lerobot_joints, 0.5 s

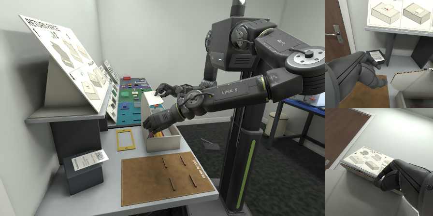R joints -4 7 -46 106 -93 -19 105, 438 99 1084, 72 53 -44, 48 7 87, 0, tips 13 36 103, 13 48 106, 5 38 53, -8 35 48, -18 35 43. L joints -16 74 -16 113 18 -18 109, 467 332 1037, 35 -62 -70, -88 -48 -1, 18, tips 13 -18 105, 13 -61 105, 5 -36 63, -8 -34 56, -18 -33 50. Torso joints 908. Base. Camera 462 912 1326, -6 -93 -35, -100 6 2
{"right_j1.pos": -3.7, "right_j2.pos": 7.1, "right_j3.pos": -46.3, "right_j4.pos": 106.3, "right_j5.pos": -93.4, "right_j6.pos": -18.6, "right_j7.pos": 104.8, "right_grip.pos": 0, "right_thumb_x.pos": 13.4, "right_thumb_y.pos": 35.6, "right_thumb_z.pos": 103.3, "right_index_x.pos": 13.3, "right_index_y.pos": 47.7, "right_index_z.pos": 105.5, "right_middle_x.pos": 5.3, "right_middle_y.pos": 37.6, "right_middle_z.pos": 52.8, "right_ring_x.pos": -8.2, "right_ring_y.pos": 35.3, "right_ring_z.pos": 47.7, "right_little_x.pos": -18.2, "right_little_y.pos": 34.8, "right_little_z.pos": 43.0, "left_j1.pos": -15.8, "left_j2.pos": 74.2, "left_j3.pos": -15.8, "left_j4.pos": 113.1, "left_j5.pos": 18.0, "left_j6.pos": -17.6, "left_j7.pos": 109.0, "left_grip.pos": 22, "left_thumb_x.pos": 13.2, "left_thumb_y.pos": -18.2, "left_thumb_z.pos": 104.6, "left_index_x.pos": 13.1, "left_index_y.pos": -61.1, "left_index_z.pos": 105.0, "left_middle_x.pos": 5.0, "left_middle_y.pos": -36.1, "left_middle_z.pos": 62.7, "left_ring_x.pos": -8.5, "left_ring_y.pos": -33.5, "left_ring_z.pos": 55.7, "left_little_x.pos": -18.3, "left_little_y.pos": -33.1, "left_little_z.pos": 50.2, "t1.pos": 908.4, "forward.pos": 0.0, "left.pos": 0.0, "turn_left.pos": 0.0}

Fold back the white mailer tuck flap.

{"right_j1.pos": 11.9, "right_j2.pos": 11.9, "right_j3.pos": -64.3, "right_j4.pos": 82.2, "right_j5.pos": -126.9, "right_j6.pos": -47.7, "right_j7.pos": 145.8, "right_grip.pos": 0, "right_thumb_x.pos": 15.1, "right_thumb_y.pos": 43.8, "right_thumb_z.pos": 99.7, "right_index_x.pos": 15.3, "right_index_y.pos": 35.6, "right_index_z.pos": 101.5, "right_middle_x.pos": 5.2, "right_middle_y.pos": 37.7, "right_middle_z.pos": 53.2, "right_ring_x.pos": -8.2, "right_ring_y.pos": 36.2, "right_ring_z.pos": 46.8, "right_little_x.pos": -17.8, "right_little_y.pos": 34.5, "right_little_z.pos": 43.3, "left_j1.pos": -15.5, "left_j2.pos": 74.3, "left_j3.pos": -16.1, "left_j4.pos": 112.9, "left_j5.pos": 18.2, "left_j6.pos": -17.5, "left_j7.pos": 108.9, "left_grip.pos": 22, "left_thumb_x.pos": 13.1, "left_thumb_y.pos": -19.0, "left_thumb_z.pos": 104.6, "left_index_x.pos": 13.0, "left_index_y.pos": -61.2, "left_index_z.pos": 105.0, "left_middle_x.pos": 5.0, "left_middle_y.pos": -36.2, "left_middle_z.pos": 63.0, "left_ring_x.pos": -8.5, "left_ring_y.pos": -33.6, "left_ring_z.pos": 55.7, "left_little_x.pos": -18.1, "left_little_y.pos": -33.2, "left_little_z.pos": 50.3, "t1.pos": 908.0, "forward.pos": 0.1, "left.pos": -0.1, "turn_left.pos": 0.0}
